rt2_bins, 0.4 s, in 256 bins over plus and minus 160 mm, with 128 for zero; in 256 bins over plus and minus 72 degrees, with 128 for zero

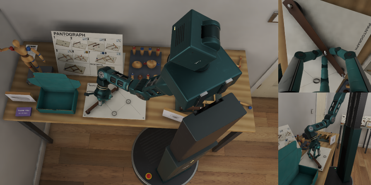R 400 255 831, 4 1 -100, 66 -75 3, 18, tips 0 -16 151, 21 12 153, -11 6 152. Base. Camera -245 355 2328, 36 -19 -92, -48 -88 0

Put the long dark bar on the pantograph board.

0 128 128 128 128 128 128 194 128 119 129 135 132 129 115 136 129 128 128 128
